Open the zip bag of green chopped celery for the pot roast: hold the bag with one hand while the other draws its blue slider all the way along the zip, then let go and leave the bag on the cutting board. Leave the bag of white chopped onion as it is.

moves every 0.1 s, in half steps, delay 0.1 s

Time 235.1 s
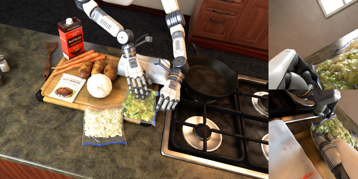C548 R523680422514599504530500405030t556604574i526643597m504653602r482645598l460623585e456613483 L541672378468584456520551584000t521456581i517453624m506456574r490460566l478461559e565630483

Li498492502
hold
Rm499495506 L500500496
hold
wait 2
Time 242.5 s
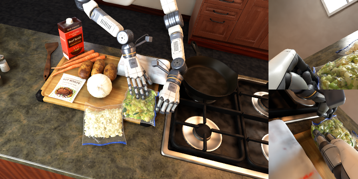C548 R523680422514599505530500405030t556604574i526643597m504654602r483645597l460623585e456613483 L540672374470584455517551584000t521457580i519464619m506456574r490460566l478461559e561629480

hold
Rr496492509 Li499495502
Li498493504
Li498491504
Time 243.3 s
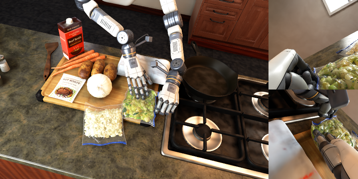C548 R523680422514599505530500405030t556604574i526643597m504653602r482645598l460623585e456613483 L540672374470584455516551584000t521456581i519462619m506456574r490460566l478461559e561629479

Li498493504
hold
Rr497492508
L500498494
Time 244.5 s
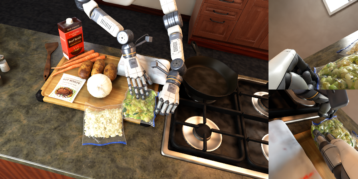C548 R523680422514599505530500405030t556604574i526643597m504653602r482645597l460623585e456613483 L540672374470584455516551584000t521456581i519460621m506456574r490460566l478461559e561629479

hold
Li498493503
Rr497492509
Li498493502
Li498493502
hold
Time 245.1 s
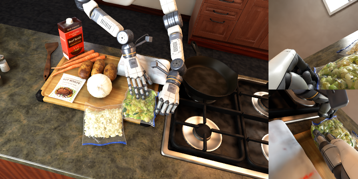C548 R523680422514599505530500405030t556604574i526643597m504653602r482645598l460623585e456613483 L540672374470584455516551584000t521456581i519459621m506456574r490460566l478461559e561629479

Rr497492508
Rr497492507 Li498493503
hold
Li498494503
Li499495502
Li499497501
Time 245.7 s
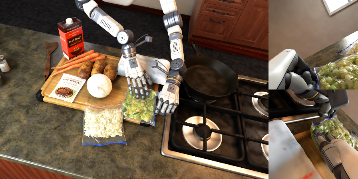C548 R523680422514599505530500405030t556604574i526643597m504653602r482645597l460623585e456613483 L540672374470584455516551584000t521456581i519459621m506456574r490460566l478461559e561629479

Li499498501
hold
Rm500494507 Li499498501
hold
hold
Rm500494506
Li499498501
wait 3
Li499498501
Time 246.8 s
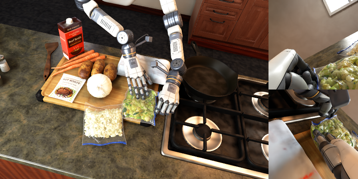C548 R523680422514599505530500405030t556604574i526643597m504653602r482645597l460623585e456613483 L540672373470584454516551584000t521456581i519460621m506456574r490460566l478461559e561629479

Rm499493507
hold
hold
hold
hold
Rm500494507r498493508
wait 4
Rr497492509
hold
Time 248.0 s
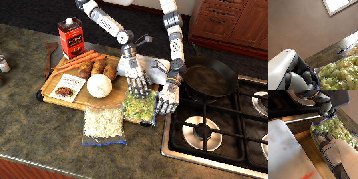C548 R523680422514599505530500405030t556604574i526643597m505654602r483646597l460623585e456613483 L540672373470584454516551584000t521456581i519460621m506456574r490460566l478461559e561629479

Rr497492508
Rm499493507r497494506
Rr497494506
hold
Rr496494505
Rr496495504
Rr496496503
Rm499495505r496497501
Rr496498499
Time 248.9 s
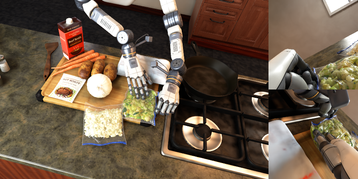C548 R523680422514599504530500405029t556604574i526643597m504653603r482644599l460623585e456613483 L540672373470584455516551584000t521456581i519460621m506456574r490460566l478461559e561629479

Rr496500498
Rr496500497
Rr497498501
Rr497496503
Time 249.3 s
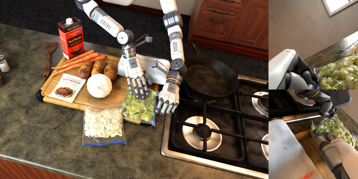C548 R523680423514599505530501405030t556604574i526643597m504655600r482646593l460623585e457613483 L540672373470584455516551584000t521456581i519460621m506456574r490460566l478461559e561629479

Rm499492508r497498502
Rm499492509r497496505
Rr497498503
Rm499492510r497497504
Rm499491510r498496506
Rr498494508
hold
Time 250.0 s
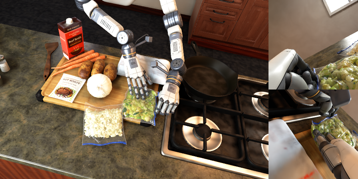C548 R523680423514599505530501405030t556604574i526643597m505654601r482647594l460623585e457613483 L540672373470584454516551584000t521456581i519460621m506456574r490460566l478461559e561629479

Rm499491509r498493508
Rm499491509
hold
hold
Rr499493507
hold
Rr499493508
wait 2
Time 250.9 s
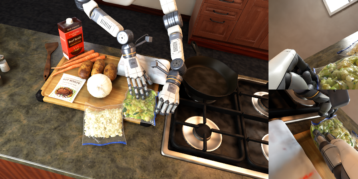C548 R523680422514599505530500405029t556604574i526643597m505653602r482645597l460623585e456613483 L540672373470584454516551584000t521456581i519460621m506456574r490460566l478461559e561629479

hold
Rm498492508
Rr499493507
Rr499492507
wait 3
Rm498493507 Li499497501
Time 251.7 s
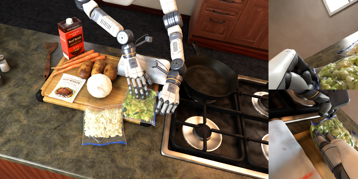C548 R523680422514599505530500405030t556604574i526643597m505653602r482645597l460623585e456613483 L540672373470584455516551584000t521456581i519460620m506456574r490460566l478461559e561629479

hold
Rr498493508
hold
Li499498501
L498502496
L496502488500496498500i500499501
L493500478500492498500
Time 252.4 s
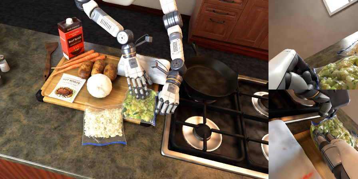C548 R523680422514599505530500405030t556604574i526643597m504653602r482645597l460623585e456613483 L540672373471584454515551584000t521456581i519462620m506456574r490460566l478461559e560629478

L493500472500490498500
Rr499492508 L493500474500490498500
L496500484i499495503
Li499494503
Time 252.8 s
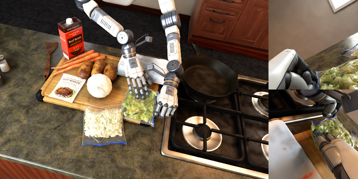C548 R523680422514599505530500405030t556604574i526643597m504653602r482645597l460623585e457613483 L539672369475584453511551585000t521456581i520465618m506456574r490460566l478461559e557627475

Rm498493508
hold
Rr499492508 Li498492504
hold
Li498491504
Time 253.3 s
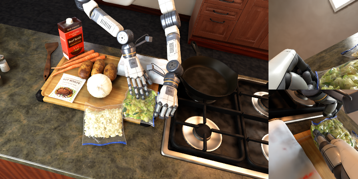C548 R523680422514599505530500405030t556604574i526643597m504654602r482645597l460623585e457613483 L539672369475584453511551585000t521456581i519464619m506456574r490460566l478461559e557627475

Li498491504
Li498490504
hold
hold
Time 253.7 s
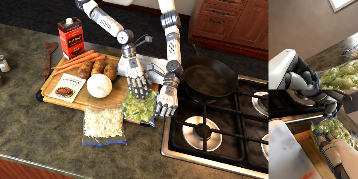C548 R523680422514599505530500405030t556604574i526643597m504654602r482645597l460623585e457613483 L539672369475584453511551585000t521456580i519461620m506456574r490460566l478461559e557627475

Li498493503
Rm498492507
Lt500499500i498494503
Li498495503
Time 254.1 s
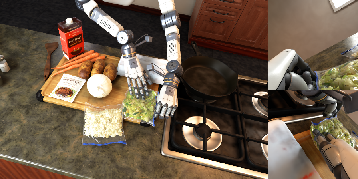C548 R523680422514599505530500405030t556604574i526643597m504653602r482645597l460623585e457613483 L539672369475584453511551585000t521456580i519460620m506456574r490460566l478461559e557627475

hold
Li499495502
hold
Li498494502
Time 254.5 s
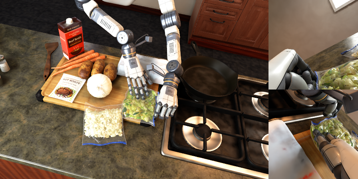C548 R523680422514599505530500405029t556604574i526643597m504653602r482645597l460623585e457613483 L539672369475584453511551585000t521455580i519460621m506456574r490460566l478461559e557627475

Rm498493508
Lt500501500
hold
Li498495502
hold
Li499495502
Li499496502
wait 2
Rr500492508 Li499496502
hold
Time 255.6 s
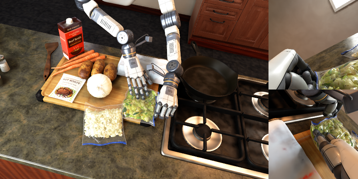C548 R523680422514599505530500405030t556604574i526643597m504654602r483645597l460623585e457613483 L539672368475584453511551585000t521456580i519461620m506456574r490460566l478461559e557627475

hold
Rm497493508
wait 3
Rr499492508
Li499498501
Rm498492507
hold
hold
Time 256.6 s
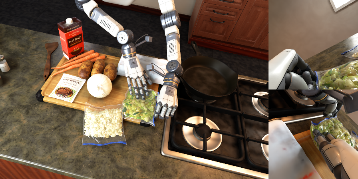C548 R523680422514599504530500405030t556604574i526643597m504653602r482645597l460623585e456613483 L539672368475584452511551585000t521456580i519460621m506456574r490460566l478461559e557627475

Lt500499500
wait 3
Rm498493508
Lt500501500
hold
hold
Li499499501
hold
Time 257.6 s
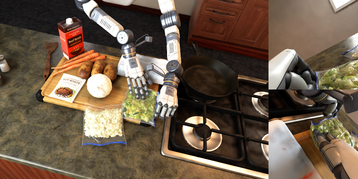C548 R523680422514599504530500405030t556604574i526643597m504653602r482645597l460623585e456613483 L539672368475584452511551585000t521456580i519460621m506456574r490460566l478461559e557627475

hold
Li500499500
hold
Li499497501
Lt500499500
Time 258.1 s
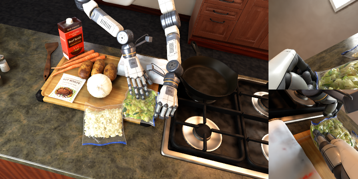C548 R523680422514599504530500405030t556604574i526643597m504654602r482645597l460623585e456613483 L539672368475584453511551585000t521455580i519460621m506456574r490460566l478461559e557627475

Li499496502
hold
Lt501500500
hold
Li499496501
Rm499492508
hold
Rr499493508 Li499496502
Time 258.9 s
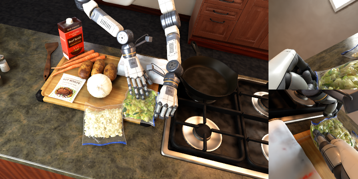C548 R523680422514599504530500405030t556604574i526643597m504653602r483645597l460623585e456613483 L539672368475584453511551585000t522456580i519460621m506456574r490460566l478461559e557627475

Lt499500500
Li499497502
Li499498501
hold
Rr498493507
hold
Rr498492507
hold
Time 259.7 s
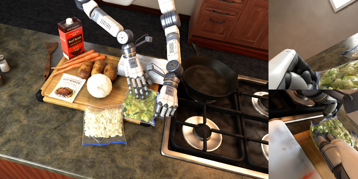C548 R523680422514599504530500405030t556604574i526643597m504653602r483645598l460623585e456613483 L539672368475584452511551585000t521455580i519460621m506456574r490460566l478461559e557627475

Rm500493508 Li499498501
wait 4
Rm499492508
hold
hold
Rr498493508
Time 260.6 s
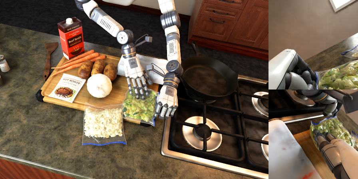C548 R523680422514599504530500405030t556604574i526643597m505653602r483645597l460623585e456613483 L539672368475584453511551585000t521455580i519460621m506456574r490460566l478461559e557627475

hold
hold
hold
Rm498492508
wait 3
Rr498492507
hold
Rm499492508
hold
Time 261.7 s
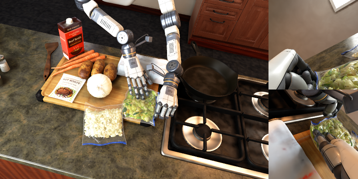C548 R523680422514599504530500405030t556604574i526643597m504653602r482645597l460623585e456613483 L539672368475584453511551585000t521455580i519460621m506456574r490460566l478461559e557627475

hold
hold
L496502488500496500500
Rr497493508 L493500478500492498500
L491500472500490498500
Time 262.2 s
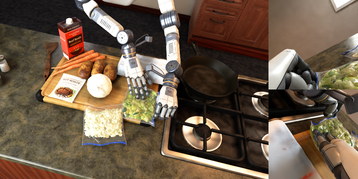C548 R523680422514599504530500405030t556604574i526643597m504653602r482645597l460623585e456613483 L538672367477585452509551585000t521456580i519463619m506456574r490460566l478461559e555626473

L491500474500490498500i499494503
Rr498492508 L494500482
Lt501500500i498493503
L500500494498498500500
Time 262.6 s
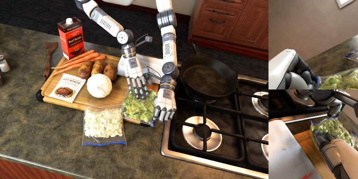C548 R523680422514599504530500405030t556604574i526643597m504653602r482645597l460623585e456613483 L537672363479585451506551586000t521456580i519464619m506456574r490460566l478461559e551623470

Rm500492509 Li498492504
Li498491504
hold
hold
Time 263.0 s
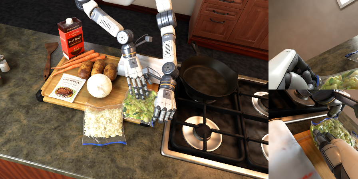C548 R523680422514599504530500405030t556604574i526643597m504653602r482645597l460623585e456613483 L537672363480584450506552586000t521456580i519462620m506456574r490460566l478461559e551624470

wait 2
Lt500500501
Rm501492508
Li499494503
Lt499501500
Li499495503
Li499495502
Rr498492508
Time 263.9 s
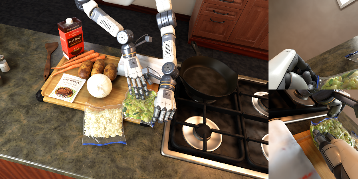C548 R522680422514599504530500404030t556604574i526643597m504653602r482645597l460623585e456613483 L537672363480584450505552585000t521456581i519461621m506456574r490460566l478461559e551624470

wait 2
Lt501500500
Rm501492508 Li499496503
Lt501499499i499496502
hold
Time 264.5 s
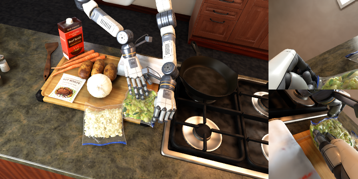C548 R522680422514599504530500404030t556604574i526643597m504653602r482645597l460623585e456613483 L537672363480584450505552585000t521456580i519461621m506456574r490460566l478461559e551624470

hold
Li499495502
hold
Lt499500500
Rm502492508 Li499496502
hold
Li499497502
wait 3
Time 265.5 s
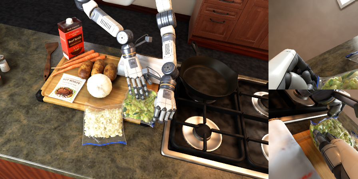C548 R522680422514599504529500404030t556604574i526643597m505654602r482645597l460623585e456613483 L537671363480584450505552585000t521455580i519461620m506456574r490460566l478461559e551624470

hold
hold
Li499496502
Rm501492509
hold
Rr498491508 Li499495502
hold
Rm501492508
hold
hold
Rm501492508r497492508 Lt501500500
hold
hold
Rr497492508 Lt500501500
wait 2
Rm501491509
Rr497492509
hold
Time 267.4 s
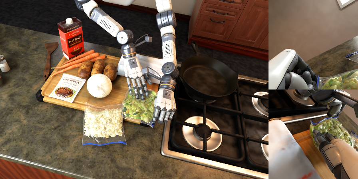C548 R522680422514599504529500404030t556604574i526643597m504654602r482645597l460623585e456613483 L537671363480584450505552585000t521456580i519461620m506456574r490460566l478461559e551624470

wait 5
Rm501491509
Lt500499500
Rr498491508
hold
hold
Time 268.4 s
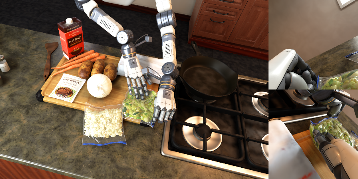C548 R522680422514599504529500404030t556604574i526643597m504653602r482645598l460623585e456613483 L537671363480584450505552585000t521455580i519461620m506456574r490460566l478461559e551624470

hold
hold
Lt500501501
Rm502492509r498492508 Li499496502
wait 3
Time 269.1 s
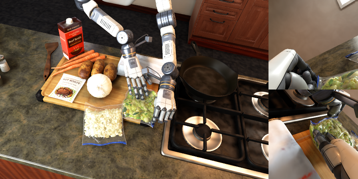C548 R522680422514599504529500404030t556604574i526643597m504653602r483645597l460623585e456613483 L537671363480584450505552585000t521456581i519461621m506456574r490460566l478461559e551624470

Rm503491509r497492508
hold
Lt499500500
hold
hold
hold
Lt501500499
hold
Rm503491509 Li499495502
hold
hold
hold
Li499496502
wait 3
Rm503491508 Lt500501500i499497502
hold
hold
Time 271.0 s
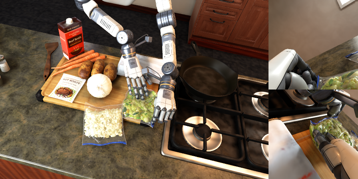C548 R522680422514599504529500404030t556604574i526643597m505653601r483645597l460623585e456613483 L537672363480584450505552585000t521456580i519461621m506456574r490460566l478461559e551624470

Li499498501
Rm502492509 Lt500499500
Rr496492509 Li499495502
hold
Rm502491510 Li499493502
Rm502491510 L502502498i499494502
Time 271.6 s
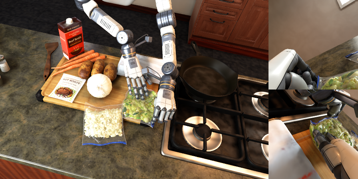C548 R522680422514599504529500404030t556604574i526643597m505654601r482645597l460623585e456613483 L537671363480584450505552585000t521456580i519460621m506456574r490460566l478461559e551624470

Rr497493508 Li498493503
Rm502491509
Rr497494507
hold
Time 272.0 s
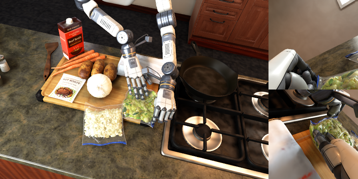C548 R522680422514599504529500404030t556604574i526643597m505653602r482645598l460623585e456613483 L537671363479584450505552585000t521456580i518459622m506456574r490460566l478461559e551624470

Rr497494505 Li499493502
Rm501491509r497495505
Rr498493506 Li498492502
Rm502491509r498492507
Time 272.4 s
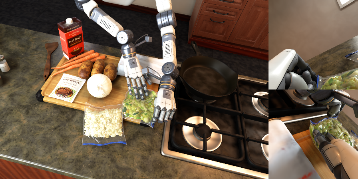C548 R522680422514599504529500404030t556604574i526643597m504654602r482645597l460623585e456613483 L537672363480584450506552585000t521456580i518458621m506456574r490460566l478461559e551624470

Lt501500500i498492503
hold
Li499496502
Rr498493508 Li498494503
Li499495502
Lt499500500i499496502
Li499497501
hold
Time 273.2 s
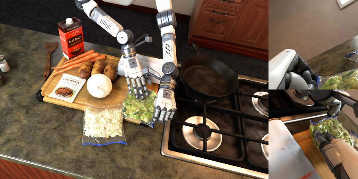C548 R522680422514599504529500404030t556604574i526643597m504654602r482645597l460623585e456613483 L537671363480584450506552585000t521455580i519460620m506456574r490460566l478461559e551624470

Li499498501
hold
Rm503490509 Li499498501
Rr498492508 Li500499501
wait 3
Rm502491510
Li499498501
hold
Rm502491510
Li499498501
hold
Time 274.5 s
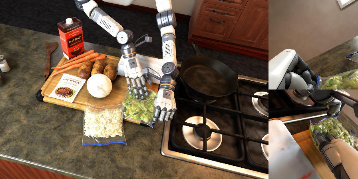C548 R522680422515599504529500404030t556604574i526643597m504653602r482645597l460623585e456613483 L537671363480584450505552585000t521456580i519460621m506456574r490460566l478461559e551624470

hold
Rm502491509 Li499498501
Li499497501
hold
Rm502490508
Li499496501
hold
Li499497502
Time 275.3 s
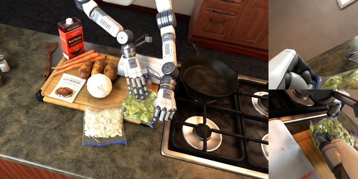C548 R522680422514599504529500404029t556604574i526643597m505653601r482645597l460623585e456613483 L537672363480584450505552585000t521456580i519460620m506456574r490460566l478461559e551624470

Rm501490510 Li499497502
Rm501491510 Li499498501
hold
Rm502490511
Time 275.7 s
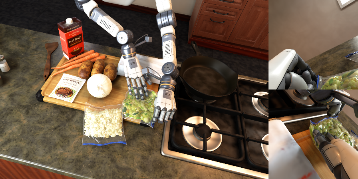C548 R522680422514599504529500404030t556604574i526643597m504653602r482645597l460623585e456613483 L538671363480584450505552585000t521456580i519460621m506456574r490460566l478461559e551624470

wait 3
Li499498501
Li499499501
Rm503491510
hold
hold
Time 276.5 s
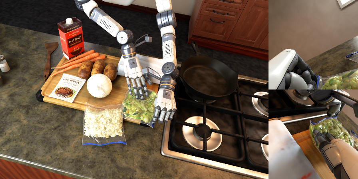C548 R522680422514599504529500404030t556604574i526643597m504653602r483645597l460623585e456613483 L538671363480584450505552585000t521456580i519460621m506456574r490460566l478461559e551624470

Rm503491509r497492508 Li499498500
Rm503492508 Li499498501
Li499497501
Rm503491508
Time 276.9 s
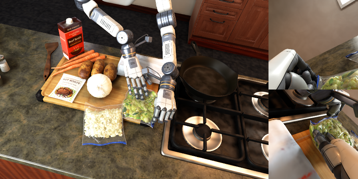C548 R522680422515599504529500404030t556604574i526643597m504653602r483645597l460623585e456613483 L537671363480584450505552585000t521456580i519460621m506456574r490460566l478461559e551624470

hold
hold
Rm504491509
hold
hold
hold
Li499498501
Rm503491510
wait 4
Li500499501
